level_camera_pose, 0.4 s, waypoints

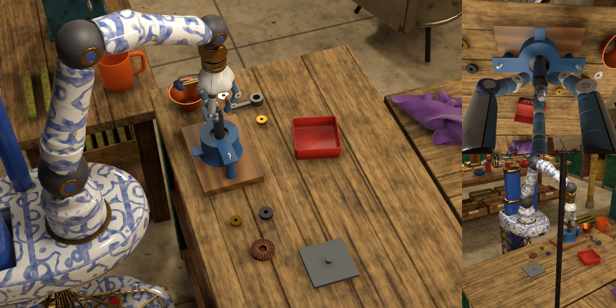R -102 1319 1343, -1 100 1, 20 -1 98, 31, tips 0 -24 146, 20 12 146, -20 12 146. Base. Camera 2295, -4 74 67, 100 5 0
R475830586499600501520499598031t500500500i500500500m500500500 B500500500

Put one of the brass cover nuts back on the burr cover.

R475817583499600501520499598037t500497500i502501500m497501500
